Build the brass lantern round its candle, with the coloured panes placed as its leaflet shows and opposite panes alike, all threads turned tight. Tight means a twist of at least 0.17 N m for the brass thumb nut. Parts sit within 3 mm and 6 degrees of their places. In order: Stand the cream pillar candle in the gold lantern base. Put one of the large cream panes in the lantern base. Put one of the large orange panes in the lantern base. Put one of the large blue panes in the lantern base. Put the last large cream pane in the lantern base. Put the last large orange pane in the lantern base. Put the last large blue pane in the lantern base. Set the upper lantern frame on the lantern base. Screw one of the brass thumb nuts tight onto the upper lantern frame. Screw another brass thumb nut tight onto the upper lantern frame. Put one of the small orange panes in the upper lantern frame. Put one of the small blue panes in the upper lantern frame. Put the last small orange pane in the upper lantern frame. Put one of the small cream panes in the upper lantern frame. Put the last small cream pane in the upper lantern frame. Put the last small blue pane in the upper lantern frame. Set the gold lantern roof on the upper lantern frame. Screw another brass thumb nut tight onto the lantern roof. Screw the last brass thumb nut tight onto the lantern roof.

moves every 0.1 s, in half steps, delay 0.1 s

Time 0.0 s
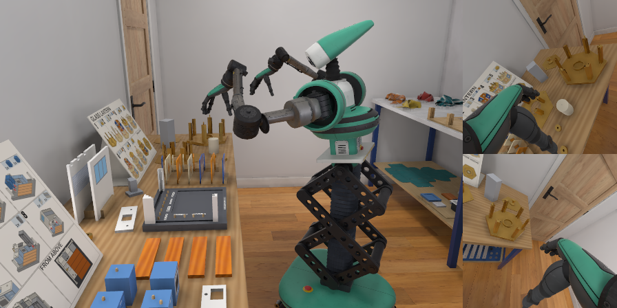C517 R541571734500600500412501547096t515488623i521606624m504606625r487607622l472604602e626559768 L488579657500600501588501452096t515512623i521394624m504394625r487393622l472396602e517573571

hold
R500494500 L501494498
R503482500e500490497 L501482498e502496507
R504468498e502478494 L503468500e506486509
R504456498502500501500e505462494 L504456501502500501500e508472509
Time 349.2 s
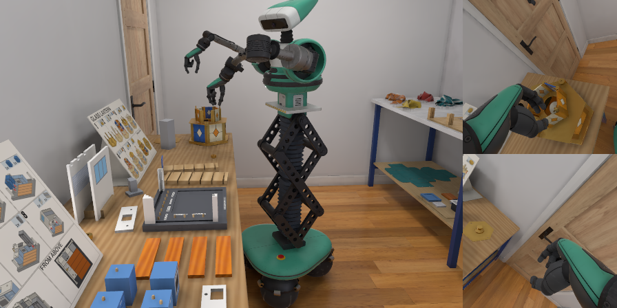C517 R444547803500600500401500484019t515524624i515571625m506543574r490540566l478539559e536528849 L482576718495600499585503447017t515469625i524437625m506437625r490460566l479461560e531512626

L472444434500488500500
L459482402501484498500
L452508387501480498500
L452520384500480497500e546516459
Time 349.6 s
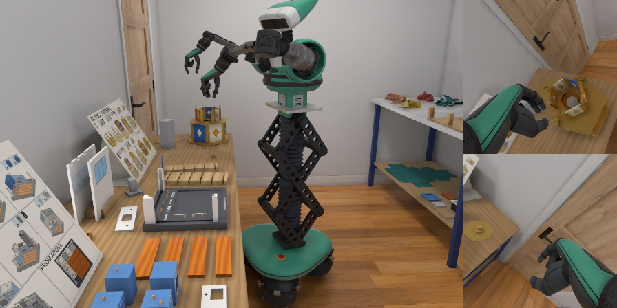C517 R444547803500600499401500484019t515524624i515571625m506543574r490540566l478539559e536528849 L475567702496600499590503456017t515469625i524437625m506437625r490460566l479461560e539508619

L451524386500482497500e540516467
L451524389500482500500e533522472
L451524389500480500500e531518476
L453524385500480500500
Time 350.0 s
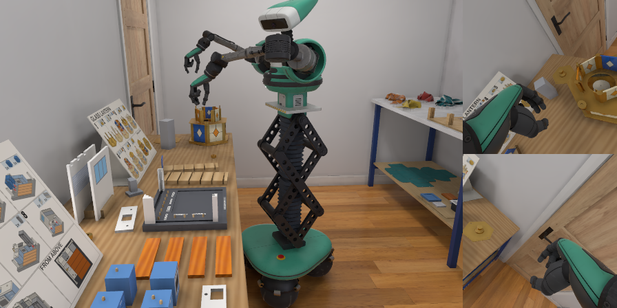C517 R444546803500600500401500484019t515524624i515571625m506543574r490540566l478539559e536528849 L464572677497600498595502469017t515469625i524437625m506437625r490460566l479461560e548512611

L453524385500480500500
L452524387501480498500
L451524389501480498500
L452524387498480499500e498514499
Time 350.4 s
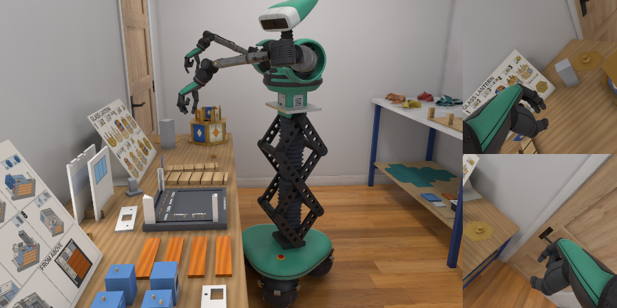C517 R444547803500600500401500484019t515524624i515571625m506543574r490540566l478539559e536528849 L453577653499600499599501483017t515469625i524437625m506437625r490460566l479461560e552517608

L452522387500480500500e489510504
L451522386500480500500
L452524387500482500500
L451524389499482502500
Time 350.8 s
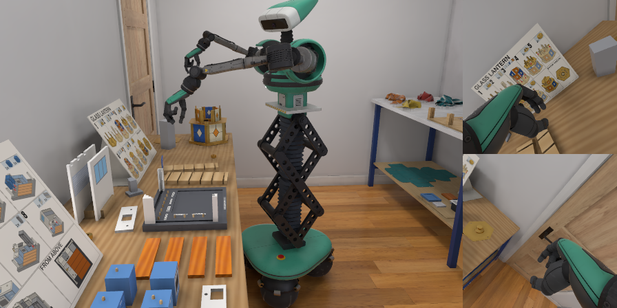C517 R444547803500600500401500484019t515524624i515571625m506543574r490540566l478539559e536528849 L443583628500600500600500498017t515469625i524437625m506437625r490460566l479461560e550520609

L452538394499482502500
L457552403500482500500
L469570432499488502500
L482580464499494502500e467544528
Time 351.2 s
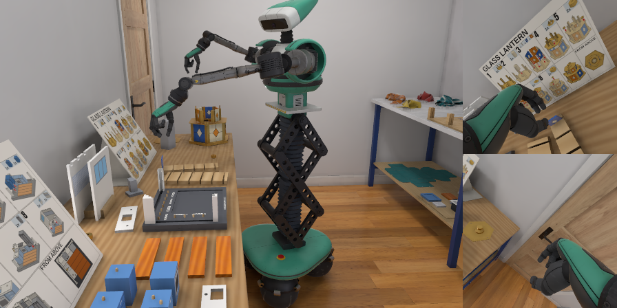C517 R444547803500600500401500484019t515524624i515571625m506543574r490540566l478539559e536528849 L434592606501600501599499511017t515469625i524437625m506437625r490460566l479461560e541528613

L492570487499496502500e480532520
L497548498
L499524502
hold
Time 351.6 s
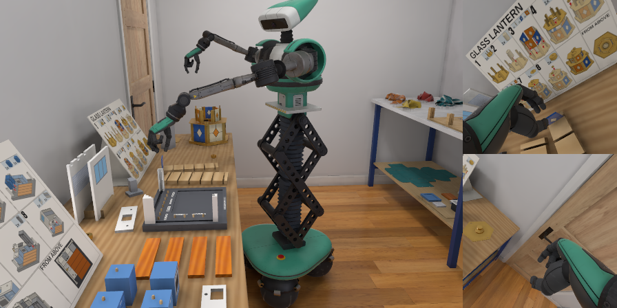C517 R444547803500600500401500484019t515524624i515571625m506543574r490540566l478539559e536528849 L432606603500600500599500513017t515469625i524437625m506437625r490460566l479461560e537535618

hold
L500500500
hold
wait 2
L502510501
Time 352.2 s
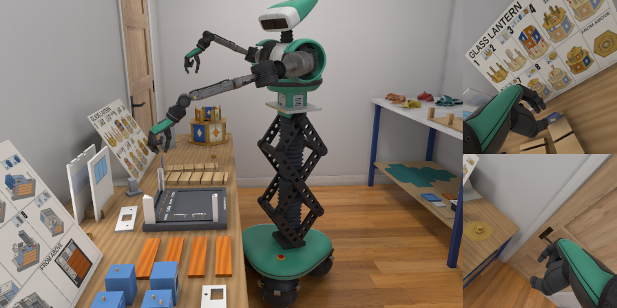C517 R444547803500600500401500484019t515524624i515571625m506543574r490540566l478539559e536528849 L432606603500600500599500513017t515469625i524437625m506437625r490460566l479461560e536536618

L502524501
L500532500
L500534500
L500532500
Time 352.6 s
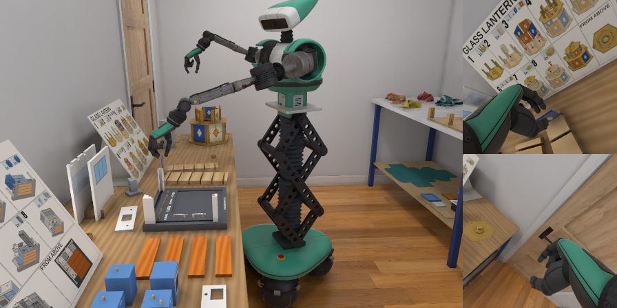C517 R444547803500600500401500484019t515524624i515571625m506543574r490540566l478539559e536528849 L432611603500600500599500513017t515469625i524437625m506437625r490460566l479461560e536538619

L501528498
L502516501
hold
hold
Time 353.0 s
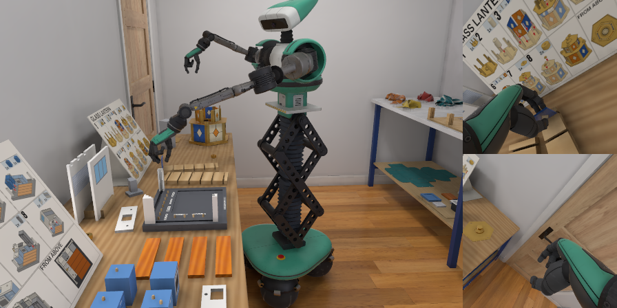C517 R444547803500600500401500484019t515524624i515571625m506543574r490540566l478539559e536528849 L432616603500600500599500513017t515469625i524437625m506437625r490460566l479461560e535542621

hold
Lt500496500i499502501m500503500
Lt500494500i499504501m500505500
Li500505500m500505500
Lt500495500i500507500m500505500
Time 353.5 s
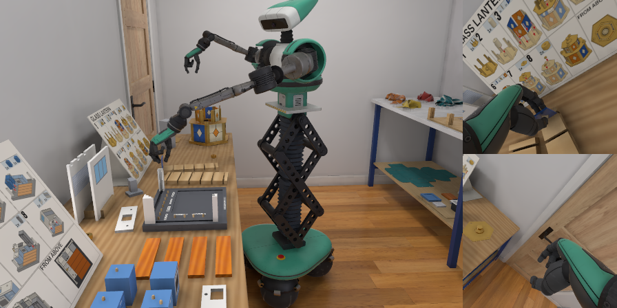C517 R444547803500600500401500484019t515524624i515571625m506543574r490540566l478539559e536528849 L432616603500600500599500513010t515465625i524440626m506440625r490460566l479461560e535542621

Lt500495500i500507500m500505500
Lt500495500i500506500m500505500
L500496500t500498500i500503499m500506500
L500482500t500493497i499504498m500502498l500500499
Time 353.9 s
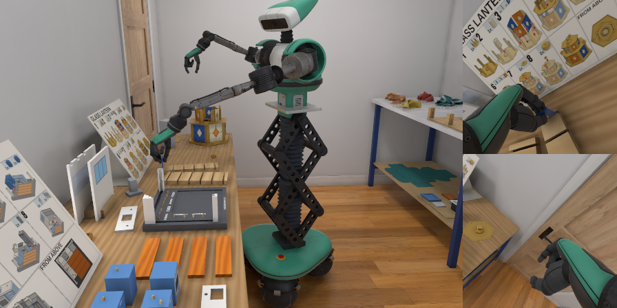C517 R444547803500600500401500484019t515524624i515571625m506543574r490540566l478539559e536528849 L432616603500600500599500513002t515462625i524446626m506445626r490460566l479461560e535542621

L500464500t501485494i498507497m499504496r500500497l500500498
L501444498t502478491i497510496m499507495l501500497
L501434498t502479492i497511496m499509496r500500497e509460484
L500436500500502500500m500509496r500500497l501499497
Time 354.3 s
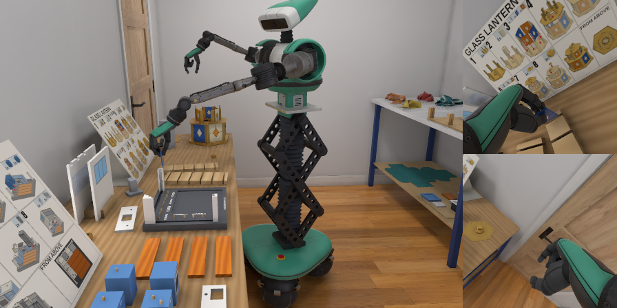C517 R444547803500600500401500484019t515524624i515571625m506543574r490540566l478539559e536528849 L432607603500600500599500513000t515460624i524446626m506445625r490460564l479461557e536538619

L500450500r500500497
L502472501r500500497l500500498
Lt503480492m499509495r500500497l500500498
hold
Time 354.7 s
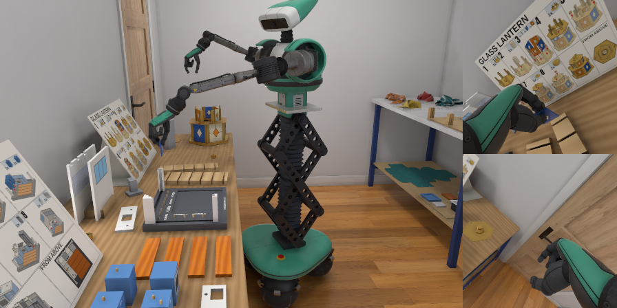C517 R444547803500600500401500484019t515524624i515571625m506543574r490540566l478539559e536528849 L432598603500600500599500512000t515460624i523447626m507445625r490460560l479461555e538532617

Lr500499497l500499498
Lr500502499
hold
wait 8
L499478502
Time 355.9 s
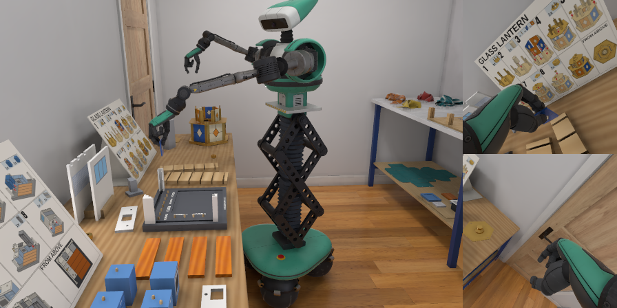C517 R444547803500600500401500484019t515524624i515571625m506543574r490540566l478539559e536528849 L432598603500600500599500512000t515460624i523447626m507446625r490462558l479460552e538532616

L502456507500502500500
L508432523500510500500
L516420545500520500500
L525422571500530500500e534462478
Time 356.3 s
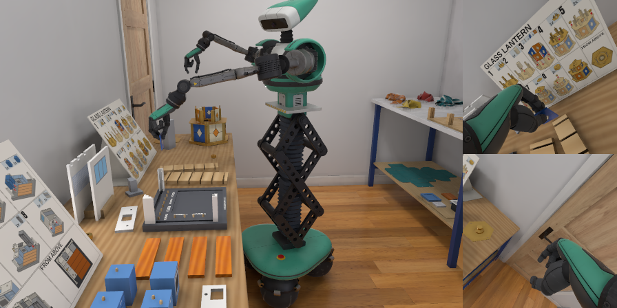C517 R444547803500600500401500484019t515524624i515571625m506543574r490540566l478539559e536528849 L433590605500600500600500509000t515460624i523447626m507446625r490462558l479460552e540528615

L532438594502540501500e531470478
L537454608503548500500e528482483
L539470614503550500500e521492488
L539470619503552500500
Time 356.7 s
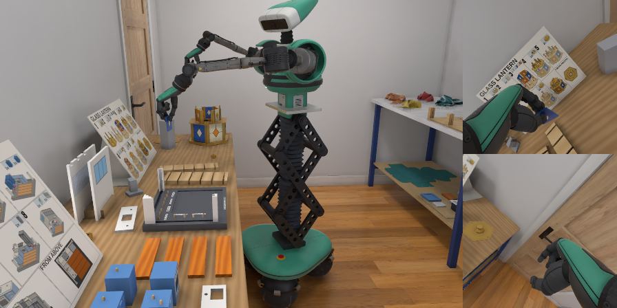C517 R444547803501600500401501484019t515524624i515571625m506543574r490540566l478539559e535529849 L439577623499600500598501481000t515460624i523447626m507446625r490462558l479460552e547522610

L540474617503552500500
L541480618503552500500
L540474617504552501500
L540474617504552501500e483494510
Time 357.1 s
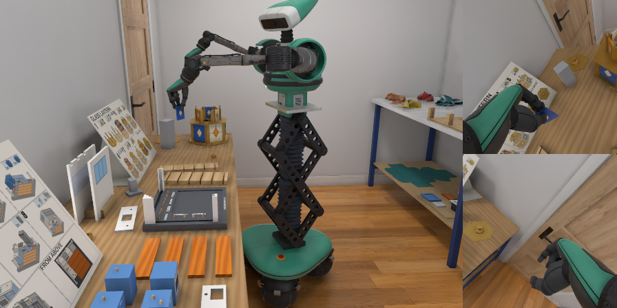C517 R444547803500600500401500484019t515524624i515571625m506543574r490540566l478539559e536528849 L448571648498600501584502447000t515460624i523447626m507446625r490462558l479460552e548522609

L539476619503552500500
L540476617503552500500
L540474617503552500500
L538474616504550498500
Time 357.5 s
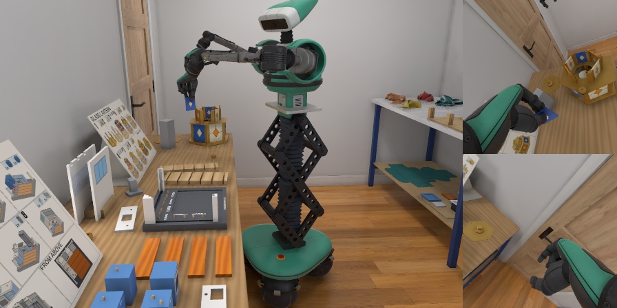C517 R444547803500600500401500484019t515524624i515571625m506543574r490540566l478539559e536528849 L456565673498600503558504419000t515460624i523447626m507446625r490462558l479460552e544521612

L538474616504550498500e452492541
L538478616503550500500
L536486612503548500500
L530520587503538500500
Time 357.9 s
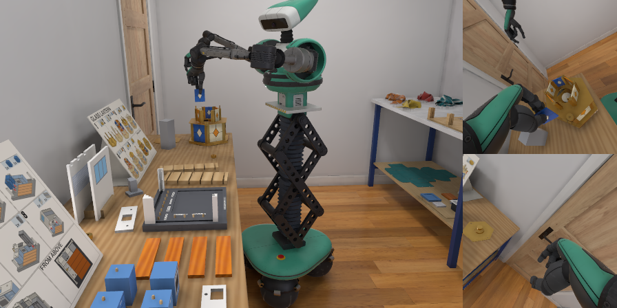C517 R444546803500600500401500484019t515524624i515571625m506543574r490540566l478539559e536528849 L465560699499600505524505403000t515460624i523447626m507446625r490462558l479460552e534520621

L520548557503526500500
L510554527e488522513
L502544507501504498500
L501524498
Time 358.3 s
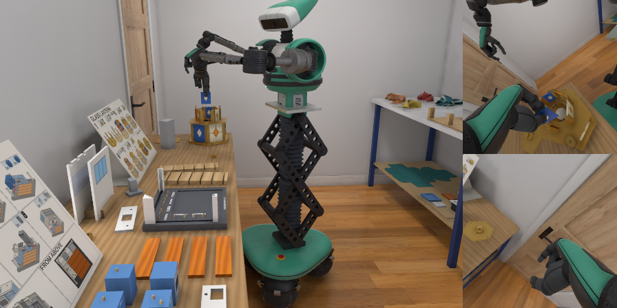C517 R444547803500600500401500484019t515524624i515571625m506543574r490540566l478539559e536528849 L469567713501600506504506400000t515460624i523447626m507446625r490462558l479460552e527525628

hold
hold
hold
hold
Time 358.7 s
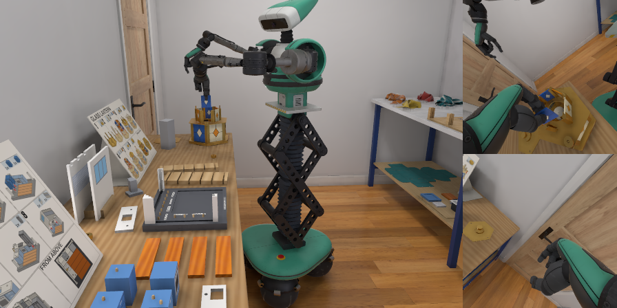C517 R444547803500600500401500484019t515524624i515571625m506543574r490540566l478539559e536528849 L470571713502600506503506400000t515460624i523447626m507446625r490462558l479460552e527526628

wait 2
L501502498
L502504497502500501500
L504506495
L506506495502500501500
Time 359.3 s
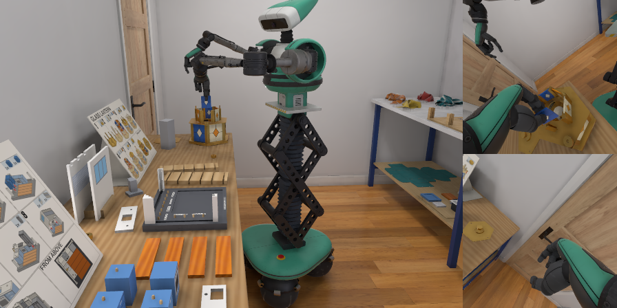C517 R444547803500600500401500484019t515524624i515571625m506543574r490540566l478539559e536528849 L470571712501600507503507400000t515460624i523447626m507446625r490462558l479460552e527526628

L505508496
L501510498
L498510499
L500510500
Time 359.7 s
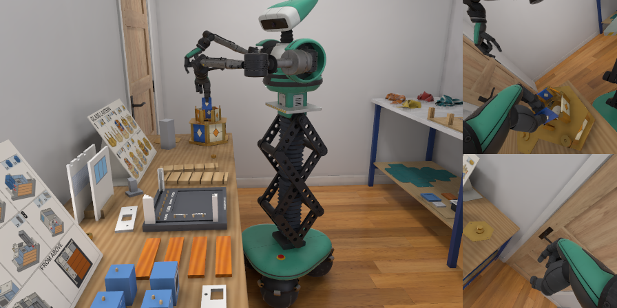C517 R444547803500600500401500484019t515524624i515571625m506543574r490540566l478539559e536528849 L470573711501600507503507400000t515460624i523447626m507446625r490462558l479460552e528528626

L500510500
L501510498
L501510498
L500510500
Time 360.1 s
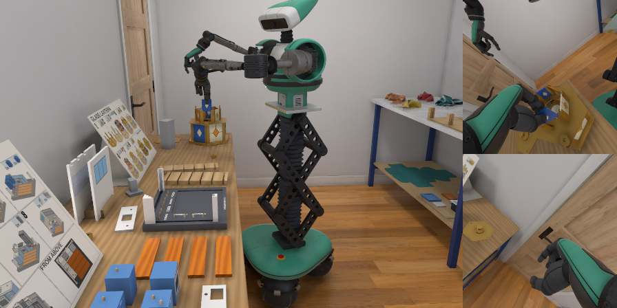C517 R444547803500600500401500484019t515524624i515571625m506543574r490540566l478539559e536528849 L470576711501600507503507400000t515460624i523447626m507446625r490462558l479460552e528529626

L500506500
hold
hold
L502516501
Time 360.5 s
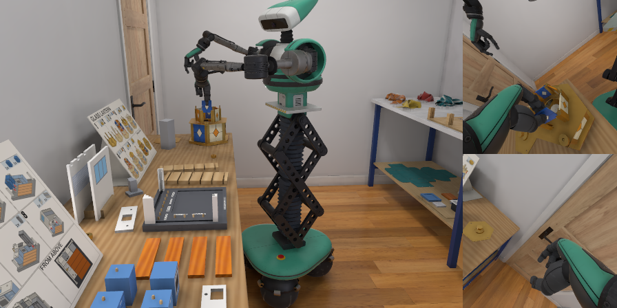C517 R444547803500600500401500484019t515524624i515571625m506543574r490540566l478539559e536528849 L470577711501600507503507400000t515460624i523446626m507446625r490462558l479460552e528529626

L502534501
L500544500
L501546498e499512502
L501538498e499508502
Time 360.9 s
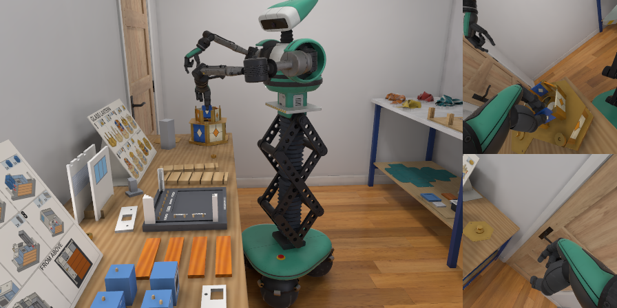C517 R444547803500600500401500484019t515524624i515571625m506543574r490540566l478539559e536528849 L470584711501600507503507400000t515460624i523446626m507446625r490462558l479460552e528533627

L500528500e503514500
L502514501
hold
hold
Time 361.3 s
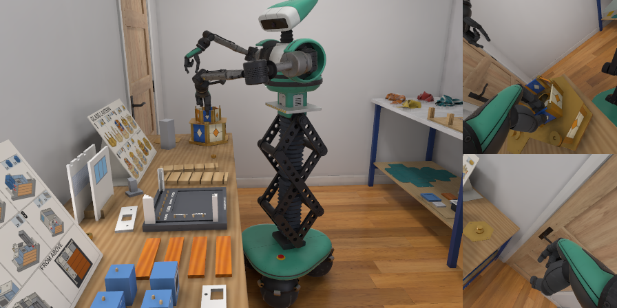C517 R444547803500600500401500484019t515524624i515571625m506543574r490540566l478539559e536528849 L470589711501600507503507400000t515460624i523447626m507446625r490462558l479460552e528535627

Lt502485495i498508497m499507497
Lt501495498i499503499m500502499
Lt500501500i500499500m500499500
Lt500501500i500499500m500499500
L501500498t500501500i500498500m500498500
Lt500502500i500498500m500498500
Lt500505500i500493500m500495500r500500501l500500501
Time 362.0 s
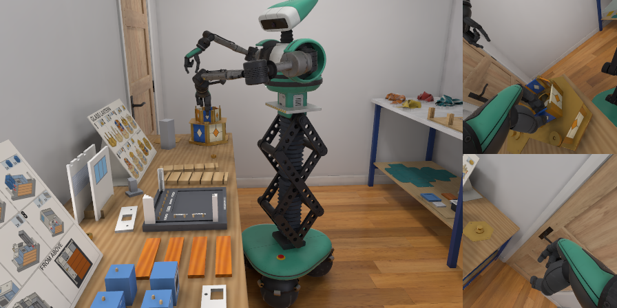C517 R444547803500600500401500484019t515524624i515571625m506543574r490540566l478539559e536528849 L470589711501600507503507400004t515462625i523444626m507443625r490462558l479460552e528535627

Lt500507500i500492500m500494500r500500502
Li500494499m499495500r500499505l500501505
hold
hold
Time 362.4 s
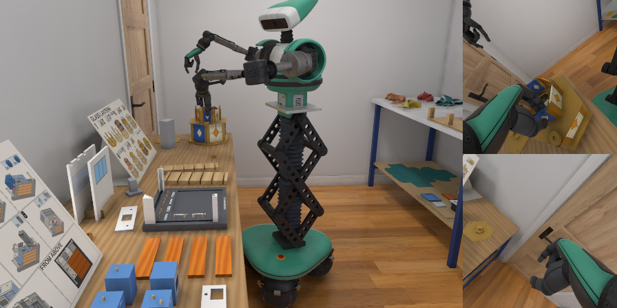C517 R444547803500600500401500484019t515524624i515571625m506543574r490540566l478539559e536528849 L470589711501600507503507400017t514469625i523437626m507437625r490462562l479460555e528535627

Li501500500r500500502l500500502
Lr500500502l500500502
Lr500499501
Lr500499501
Lr500499501
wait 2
Rt500496501i500505501m500500504
Rt500485502i500516502m499505523
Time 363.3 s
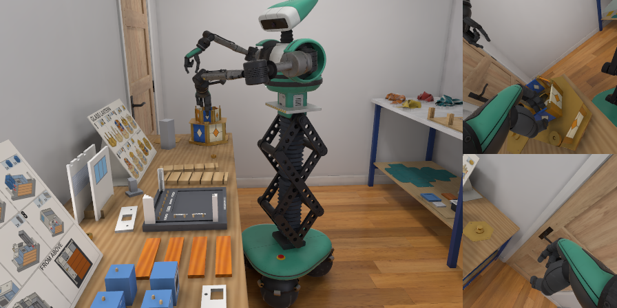C517 R444547803500600500401500484019t515524624i515571625m506543574r490540566l478539559e536528849 L470589711501600507503507400018t515469625i524437625m506437625r490460566l478461559e528535627

Rt500474501i504523502m497528544
Rt501472498i508527498m498549543
Rt501478497i508519497m498554527
Ri505510497m503535508
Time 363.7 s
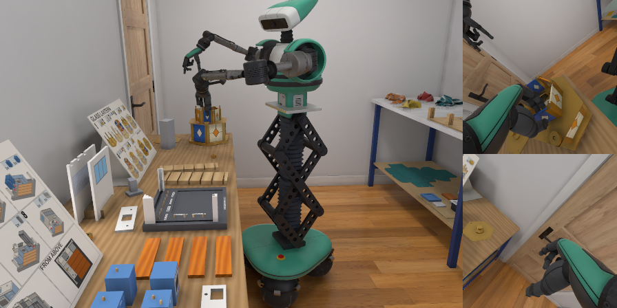C517 R444547803500600500401500484067t515500626i519596627m503567617r490540566l478539559e536528849 L470589711501600507503507400018t515469625i524437625m506437625r490460566l478461559e528535627

Rm503519501
hold
hold
hold
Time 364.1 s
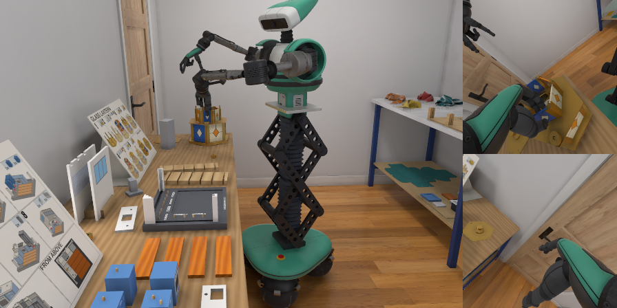C517 R444547803500600500401500484096t515488623i524602625m506605626r490540566l478539559e536528849 L470589711501600507503507400018t515469625i524437625m506437625r490460566l478461559e528535627

R494508485500494500500t500504502i500501500m500499500 L500482500
R487520468500488500500t500512502i500496500m500494500 L500464500
R481534446500482500500t500517502i500490500m500488500 L498452499
R474544428500476500500t500512501i500490500m500489500 L498448499500498500500
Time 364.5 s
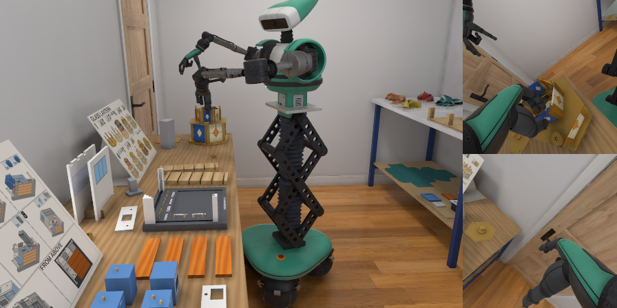C517 R442549800501600500402500480096t515491624i523601626m506604626r490540566l478539559e534527848 L470586711501600507503507400018t515469625i524437625m506437625r490460566l478461559e528533627

R466552415500470500500t500506500i500490500m500489500 L499434494500496500500e506464492
R464556408500468500500i500490500m500488500 L500422483500492500500e511458486
R463556405499466502500t500501498i500490500m500488500 L505430446500478500500e538460459
R465560404499466502500t500507499i500490500m500488500 L510450410498462499500
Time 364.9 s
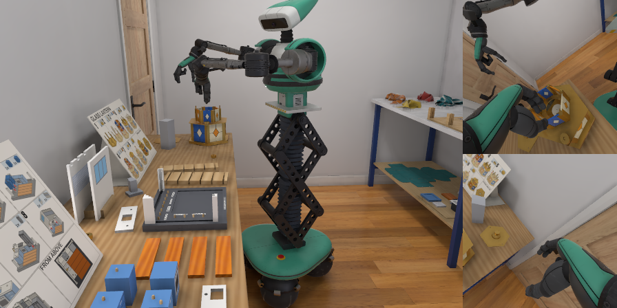C517 R435559782501600500408501460069t515504625i523587626m506589626r490540566l478539559e523526844 L470571710500600507506507400018t515469625i524437625m506437625r490460566l478461559e530526625

R464556401500466503500t500510500i500490500m500488500 L517462390497454500500
R464560401500466503500t500510500i500495500m500495500 L526480385498450499500
R462558404499468502500t500511500i500495500m500496500 L533482385498450499500e602488437
R462558407499468502500t500506499i500495499m500496499 L535482389498450499500e607484450
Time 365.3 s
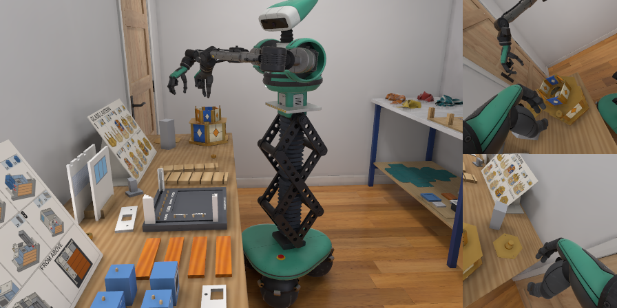C517 R428573761501600501421501438048t515513625i523575626m506575626r490540566l478539559e507526835 L474563688498600506538506408018t515469625i524437625m506437625r490460566l478461559e547522610

R462558407499466502500t500499500i500498500m500498500 L536482392497450498500
R464562408499466502500t500502500e441520426 L531480391497448498500
R465568414499470502500t500509499i500497499m500496499r500500499l501500499 L527478388497446498500
R469576422499474502500t500502500i500501500m500501500r501500500l501500500 L523480385498446496500
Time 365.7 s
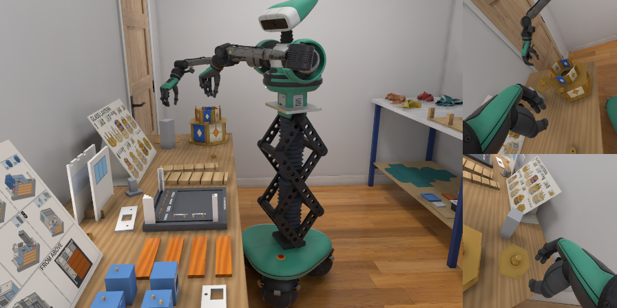C517 R420586741501600500439501421041t515517624i523573626m506573625r490540566l478539559e493530820 L481559663496600504570505429018t515469625i524437625m506437625r490460566l478461559e570520601

R478580446499482502500t499500500i500501500m500501500 L525480386498448496500
R487576470500490503500t500497500r500500501 L529482387497450498500
R494562491t500499500 L539482392497452498500
R498542499499498502500 L546480395497452498500
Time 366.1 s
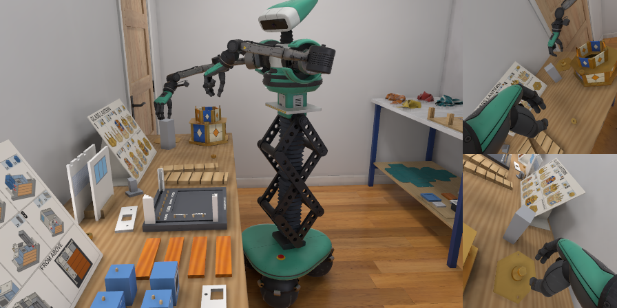C517 R415603729501600501451501413037t515521624i523573626m506573625r491540566l479539559e486538806 L486555638497600502592503461018t515469625i524437625m506437625r490460566l478461559e588523599

R499522502 L553482395497450498500
R500506500499500502500 L559482397497450498500
L564480401500448497500
L566480405500448497500
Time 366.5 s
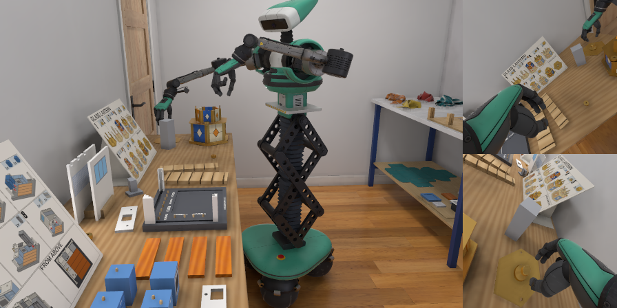C517 R414609729501600500452500412038t515520624i523573626m506573625r490540566l479539559e485541805 L498552615498600500600502498018t515469625i524437625m506437625r490460566l478461559e604527601

L554482408498452496500
L539484412498456496500
Re502500501 L525486429498466496500e504508501
L515492449500476497500
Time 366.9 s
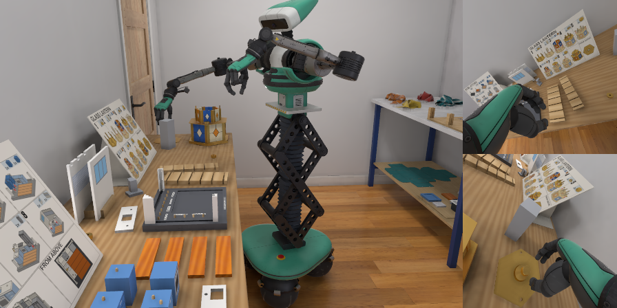C517 R415608729500600500452500412038t515520624i523573626m506573625r490540566l479539559e486541805 L510548595499600500594501534018t515469625i524437625m506437625r490460566l478461559e613529604

L508494473498488499500
hold
hold
hold
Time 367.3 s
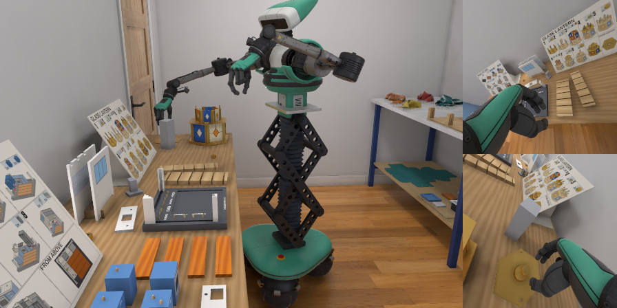C517 R414609729500600500452500412038t515520624i523573626m506573625r490540566l479539559e486541805 L512547588499600500590501544018t515469625i524437625m506437625r490460566l478461559e613530604

hold
hold
R505514494
R508528489e499504492
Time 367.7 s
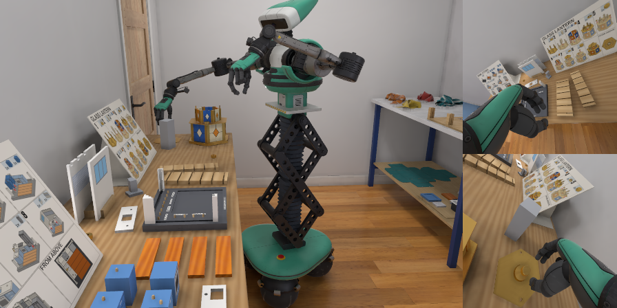C517 R414609729500600500452500412038t515520624i523573626m506573625r490540566l479539559e486541805 L512547588500600500590500544018t515469625i524437625m506437625r490460566l478461559e613530604

R506540492
R501542498
R502544501
R500536500
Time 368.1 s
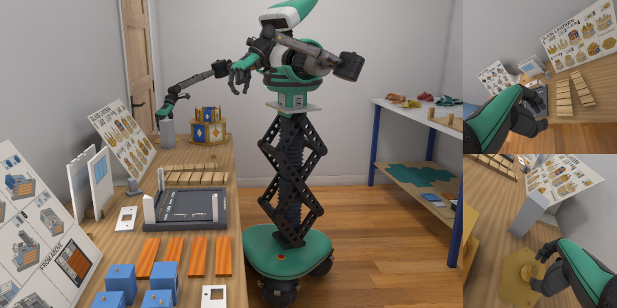C517 R416618727501600500452500412038t515520624i523573626m506573625r490540566l479539559e485544803 L512547588500600500590500544018t515469625i524437625m506437625r490460566l478461559e613529604

R500520500
hold
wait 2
Rt500505500i500495500m500495500
hold
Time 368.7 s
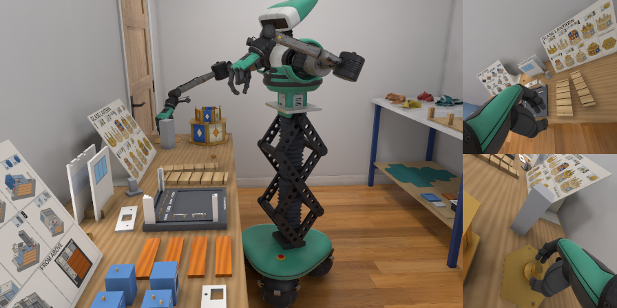C517 R416621727500600500452500412038t515520624i523573626m506573625r490540566l479539559e486546801 L512547588500600500590500544018t515469625i524437625m506437625r490460566l478461559e613530604

Ri500494500m500495500
Rt500504500i500494500m500495500
Rt500504500i500495500m500495500
Ri500494500m500495500
